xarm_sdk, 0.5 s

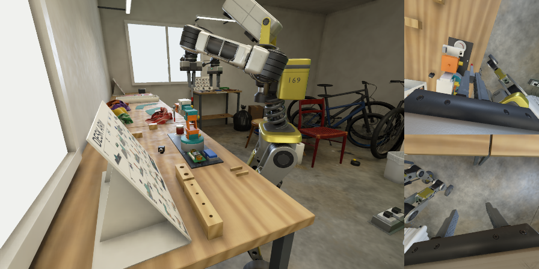R 329 -390 267, 0 0 -100, 74 -68 0, 64. L 412 -78 286, 0 0 -100, -83 -56 0, 11. Base. Camera 145 938 352, 19 -93 -32, -98 -20 -1
right.set_servo_cartesian([329.5, -390.3, 266.8, 179.8, -0.2, 47.4])
right.set_gripper_position(491)
left.set_servo_cartesian([411.9, -77.6, 286.0, 179.9, 0.3, -56.1])
left.set_gripper_position(84)
base.move(0.0, 0.0, 0.0)

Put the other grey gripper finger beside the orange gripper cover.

right.set_servo_cartesian([329.6, -389.8, 267.0, 179.9, -0.2, 47.4])
left.set_servo_cartesian([461.9, -70.6, 256.8, 180.2, -0.2, -56.1])
left.set_gripper_position(0)
